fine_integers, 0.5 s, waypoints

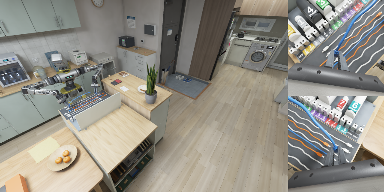R 463 -234 111, 49 23 -84, 65 -74 17, 13. L 475 151 112, 39 -35 -85, -81 -57 -14, 13. Base. Camera 1973 -502 1151, -53 60 -60, 75 66 0
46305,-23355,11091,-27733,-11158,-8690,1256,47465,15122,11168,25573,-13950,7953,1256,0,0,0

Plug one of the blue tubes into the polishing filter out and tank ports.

54388,-27092,11292,-25566,-5644,-13263,0,54921,-3535,11371,23578,-9054,12143,0,7,1,-2
